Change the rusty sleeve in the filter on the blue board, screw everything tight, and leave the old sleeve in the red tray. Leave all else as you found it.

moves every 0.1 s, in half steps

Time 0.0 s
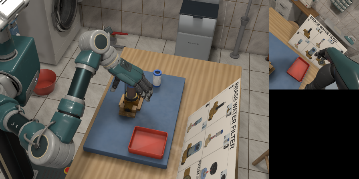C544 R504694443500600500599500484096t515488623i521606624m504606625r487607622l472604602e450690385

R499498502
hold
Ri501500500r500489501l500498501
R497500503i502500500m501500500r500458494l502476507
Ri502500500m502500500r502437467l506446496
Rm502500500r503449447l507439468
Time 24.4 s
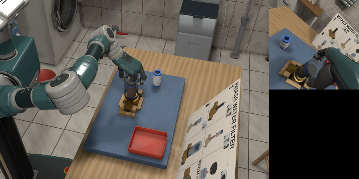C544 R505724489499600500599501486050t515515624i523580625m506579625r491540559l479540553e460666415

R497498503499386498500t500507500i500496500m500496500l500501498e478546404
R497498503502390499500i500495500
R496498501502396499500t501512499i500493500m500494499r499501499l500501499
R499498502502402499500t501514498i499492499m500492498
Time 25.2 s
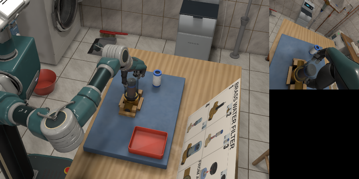C544 R505724489500600500564501577054t515513625i524582626m506581626r491541557l478541551e456683396

R497498503500524500500t500498500i500502500m500502500
R497500503500562500500t500496500i500503500m500504500
R497500503500590500500t500493500i500506500m500507500r499500503l500499502
R497500503500602500500i500504500m500505500r499499504l500498505e504432555
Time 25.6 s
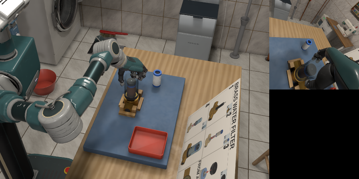C544 R504723489500600500592500540064t515508625i524587626m506587626r490541559l478540553e456676399

R499500504498608501500r499500507l500499504
R499500504498614501500r500500505
R499500502498616501500l500500502
R498502501498618501500r500500502
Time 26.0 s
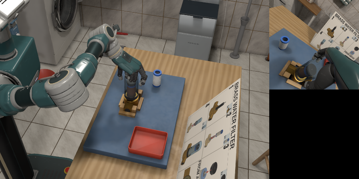C544 R505723489500600501592501461068t515505625i524588626m506588626r490540564l478539557e459665417

R498502501498618501500t500502500i500498500m500497500r500500502l501499503
R499500502498616501500t500508500i500492500m500491500e513488607
R499500502498606501500t500500499i500501500m500499500
R497498503498566501500t500511499i499495500m500495499r500500499l500501500e512512553
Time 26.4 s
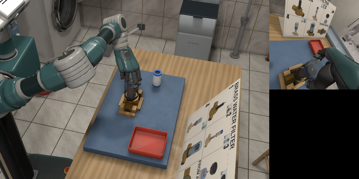C544 R505723489501600500539500408060t515509624i524585626m506583626r490540566l479539559e462662437

R496500501499524502500t500501500i500497500m500497500r499500500l500500501
Rt500505500i500496500m500495500r499500500l500500501
Rt500499500i500496500m501500500
R497500503500490500500t501516498i499494499m500494498r500500499l500501499e495492497
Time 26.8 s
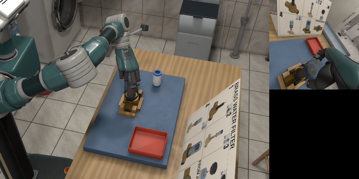C544 R505723489500600500535500406053t515512624i524580626m506581625r489540566l479539560e463664439

R499500502500450500500t502531494i499487498m500487497r501500497l501500497e482472474
R498500501500408500500t502538490i499483497m499483495l501500497
R498498499500386500500t502532492i499484497m500484496r500500497l501501497
R499498498500384500500t501529493r500500497l501500497
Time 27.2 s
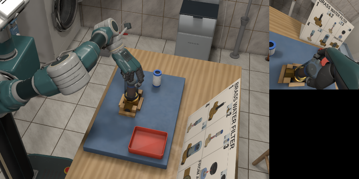C544 R505724489499600500585501447049t516516624i524580625m506580625r490540563l479540556e459660428

R498500501501384498500t501524495i499487498m500487497r500500497l500500498
R498498501501384498500t500520496i499490499m500490498r500500497l500500498
R498498501502386499500t500515498i500493500m500492499r500500497l500500498
R499498502500390500500t499511499i500495500m500494500l500501498
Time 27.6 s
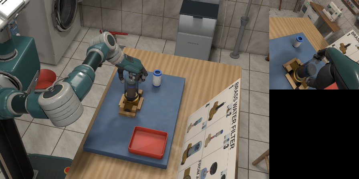C544 R505724489499600499597501526050t516515624i524581626m506580625r490540559l479540553e456668406

R499498502501396498500t499509499m500495499r500501498l500501498
R499498502502402499500m500494499r500501498
R499498502502426499500t500505500i500497500m500497500r500500499
R499498502502462499500t501500500i500501500m500499500r500499501l500499501
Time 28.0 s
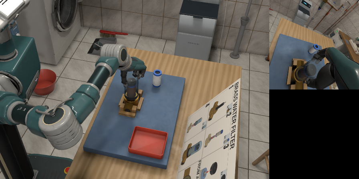C544 R505724489500600499565501576052t515514625i524581626m506581626r490540557l479541552e456680396

Rt501500500m500501500
Rt500499500i500502500m500502500
R499498502500522500500t500498500i500502500m500502500
R499498502500558500500t500497500i500503500m500503500
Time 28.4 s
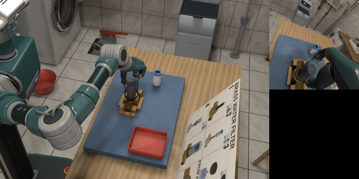C544 R505723489500600500572500570056t515512625i524583626m506583626r490540559l478540553e456680396

R497498505500584500500t500492500i500507500m500507500r500500502l501500502
R497500503498598501500i500505500m500505500l501500503
R499502502498604501500t500496500i500502500r500501504l501499503e509436572
R499502502498610501500l500499503
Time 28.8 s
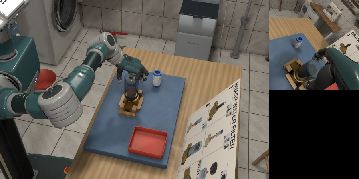C544 R505723489499600500600501507068t515505625i524588626m506588626r491540562l479539556e456668406

R499500502498614501500r499501503
R499500502498614499500r500500502l500500502
R499500502498614499500t500502500i500499500m500497500r500500503l500501503
R499500502498614501500t500507500i500493500m500492500
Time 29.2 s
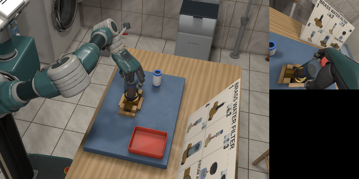C544 R505723489500600501573500432066t515506625i524587626m506587626r490540565l479539559e460661426

R499500502499606502500t499500500i500501500m500499500l500500501e515502592
R497500503498568501500t500510500i499496500m500495499r500500499l500500499
R496498501498526501500t500501500i500499500r499500500l501500500
Rt500503500i500497500m500495500
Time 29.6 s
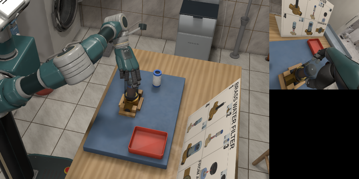C544 R505723489500600500540500408055t515512625i524583626m506582625r490540565l479539559e462661439

Rt500503500i500496500m501500500r500500501l500500501
R498500501500492500500i500496500m500501500
R499500502500458500500t500499500i500496500
R498500501500418500500t500506499i500496499m500495499l500500499
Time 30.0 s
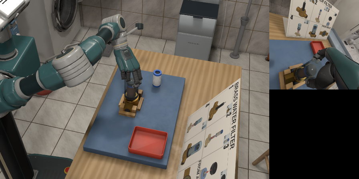C544 R505723489500600500557500418054t516513625i524581626m506582625r490540566l478539560e461661436

R496498499500396500500t501522496i499489498m500488497r500500497l500500497
R496496501500392500500t502536490i498482496m500482495l501500497
R498496501500392500500t502538489i498480497m500481495r500500497
R498494501502390499500t501535490r500500497l501501497
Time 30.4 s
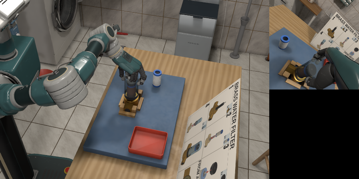C544 R505723489499600499598501482049t516516624i524580625m506579625r490540563l479539557e458663417

R498494501502390499500t501532492i499482497m500483496r500500497e481544401
R499492502501392498500t500526494i499485498m500485497r500500497
R499492502501398498500t499520496i499488498m500488498r500500497l500500498
R499492502502404499500t499514498i498491499m500491499l500500498
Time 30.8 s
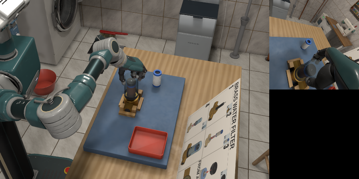C544 R505723489500600499584501554049t516515625i525580625m506580625r490540559l479540554e455673400

R499490502504430499500t499510499i499493500m500493499r500501497l500500498
R499488502504464499500t499507499i499495500m500495499l500501498
R499484502502488499500t499509499
R499488504t501513498i499493499m500493498r499501499
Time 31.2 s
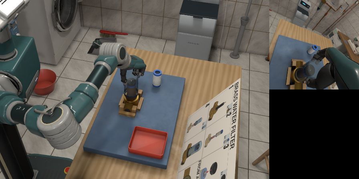C544 R505721489501600500568499573051t515513625i524579626m506579625r490541557l478541551e455679396

R499492504t501518497i499491498m500491498
R499496502t502521496i499490498m500490497r499501499l500501500
Rt502522496r500502499
Rm500490498
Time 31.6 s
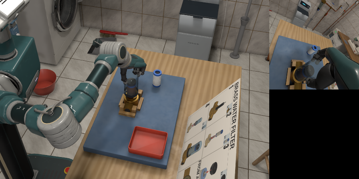C544 R505720489500600500568500573050t515514624i524579625m506579625r490543556l478542551e455679396

Rt502521497
hold
hold
R499498504
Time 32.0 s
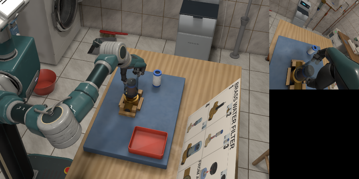C544 R505720489500600500568500573050t516514624i524579625m506579625r490543556l478542551e455679396

Rt501519497
hold
R497500503i498491499m500491498
Rt502518497
R499496502
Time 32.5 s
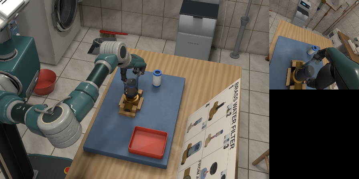C544 R505720489500600500568500573050t516514624i524579625m506579625r490543556l478542551e455679396

R499482502498504501500t502519497
R499464502498510501500
R497442503500516500500t501520497i499490499m500490498e491464511
R497428503500520500500e487456512
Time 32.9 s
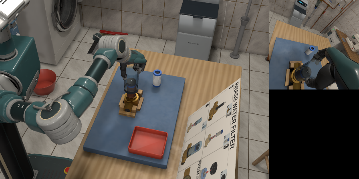C544 R505714489500600500573500569050t516514625i524579625m506579625r490543556l478542551e454674398

R497424503500520500500e486454517
R502432499500520500500e488460516
R517452489500520500500
R536476475500520500500
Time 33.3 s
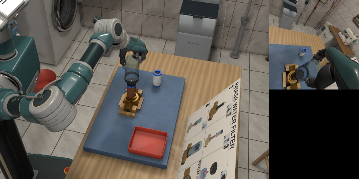C544 R506700488500600500582500557050t516514625i524579625m506579625r490543556l478542551e452666401

R560508457498520501500t500519497m500491498
R573532445498520501500
R573556445500520500500
R563572452499520498500
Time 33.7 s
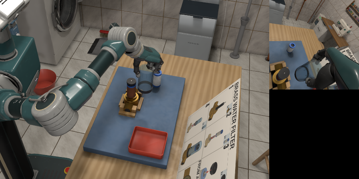C544 R520706478499600500589501545050t516514624i524579625m506579625r490543556l478542551e453670399

R549588462499520498500e509534489
R536598473499520498500
R520600484499520498500
R510592493500520500500
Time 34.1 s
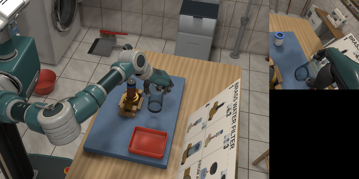C544 R529726471500600500595500531050t516514624i524579625m506579625r490543556l478542551e455678397

R502564499500516500500
R499538502499512498500
R497522503
R497514503t500512499i499494500m500494499
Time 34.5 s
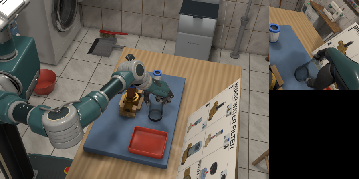C544 R529736470500600500597500522050t516514624i524579625m506579625r490543556l478542551e457681398

R499506502t500503500i500499500m500499500
Rt500499500i500501500m500501500
Rt500499500i500501500m500501500
R498504501t500498500i500502500m500502500
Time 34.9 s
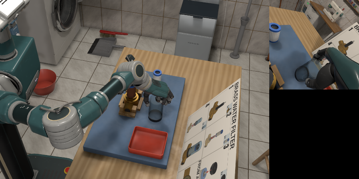C544 R529737471500600500597500523053t516512625i524581626m506580625r490543556l478542551e457681398

Rt500498500i500502500m500503500
Rt500493500i500507500m500507500r500499502l500499501
Rt499489500i500511500m500511500r500498505l501497503
Rt499490500i500510500m500510500r500499504l500499503
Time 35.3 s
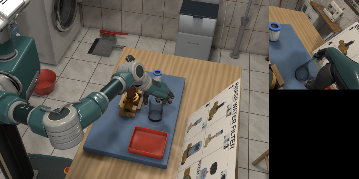C544 R529737470500600500597500523067t516506625i524588626m506587625r490542558l478541553e457682398

Rr500497504l501499505
R499496502500504500500r500498504l500499504
R499488502500520500500l501499504
R499474502500538500500r500500502l500500502
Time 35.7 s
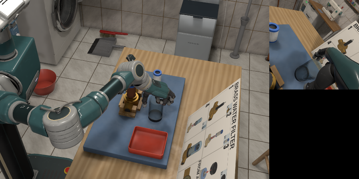C544 R529736470500600500599500517079t515500625i524593626m506593625r490540563l478539558e457681398

R497456505500558500500r500500502l500500502
R497442505498574501500t500502500i500499500m500497500r500501502l500500501e512446561
R490440509498582501500t500507500i500493500m501492500e511442574
R482446516498584501500t500511500i500489500m501489500
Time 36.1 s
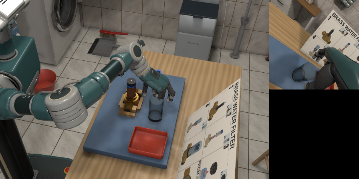C544 R529726471500600500595500469074t515502625i524591626m506590625r490540566l478539559e459671409

R468454526500584500500t500503500i499499500m500498500
R456460536500584500500t501516499i499493500m500492499r500500498l501500498
R444466544499584502500t500502500i500497500m500498500r500500501l501500500
R439474547499584502500t500502500i500497500r500500501e498462605
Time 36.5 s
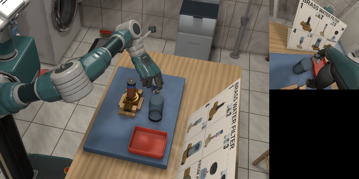C544 R521717477500600500560500420052t515515624i523582626m506581625r490540565l479539559e462664427

R438482550498584501500i500500499l500500501e500478598
R439490547498586501500e507502586
R446502543501584502500e502500583
R454510535501582502500e486484581
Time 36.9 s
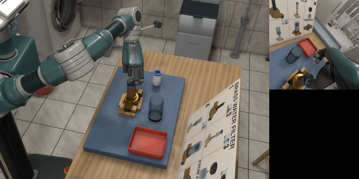C544 R509715486501600500504500400056t515512625i523582625m507582625r490540566l479539560e461660445

R468512524501570502500e484486567
R483512513501552502500e493498546
R495508504501528502500e499504523
hold
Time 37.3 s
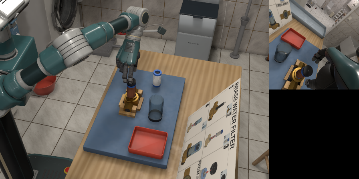C544 R505717490500600499466499406056t515512625i523582625m507582625r490540566l479539560e459658455

hold
R496498501
hold
hold
R496514499t500504500i500495501m500495500e510512493
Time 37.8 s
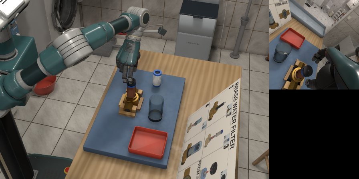C544 R505717490499600500466499406056t515512625i523582625m507582625r490540566l479539560e459658456

R496528499t500508499i500496500m500496499r500500499l500500499e518524484
R498534499t500502500i500498500m500498500r500499500l501500500e522532483
R498530499t500504500i500495500m500495500r500499500l500500501e519528486
R498520501t500503500r500500501l500500501
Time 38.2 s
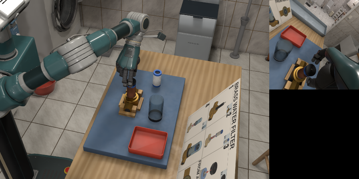C544 R505724489499600500466499406047t515516625i523578625m507578625r490540566l479539560e462663452

Rt500504500i500495500m500495500
R496500501499502498500t500504500i500495500m500495500
Rt500504500i500495500m500495500
Rt500504500i500495500m500495500r500500499
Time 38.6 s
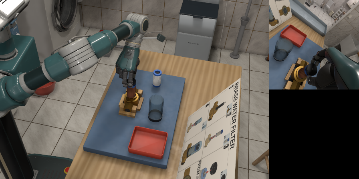C544 R505725489500600499465499406035t515521625i523571625m507571625r490540567l479539560e463664452

Rt500504500i500495500m500495500
Rt500506499i500497499m500497499l500500499
Rt502521494i499490497m499491496r500500498l500500498
R499500502500496500500t503534487i498484495m499485493r500500497l501500497
R499500502500478500500t504538484i498481494m499482492r500500497e505508488
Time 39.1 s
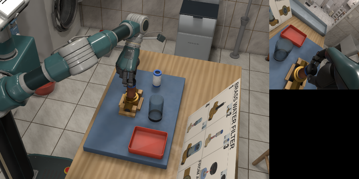C544 R505725489500600499466499406029t516525624i524569625m506568625r490540564l479539558e463664452

R498498501500456500500i498480494m500481493r500500497l501501497e510514470
R498500499501436502500t502536485i497479493r500500497e514520454
R500500500500422500500t499536485m500483493r500500497l500500498e513522444
R501500502502408499500i497478493r500500497l500500498
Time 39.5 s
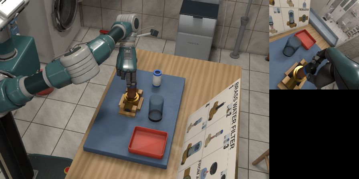C544 R504725489499600499507499400027t520526624i522570625m506565624r490540561l479540555e465667444

R501500502501398498500e477462442
R501500502499392498500t496536485m500487495r500501497l500501498e468452434
R499500502500392500500t498528490i499483495m500490496r500501499
R499500502501394502500t501510498i499494499m500496499r500500501l501500500
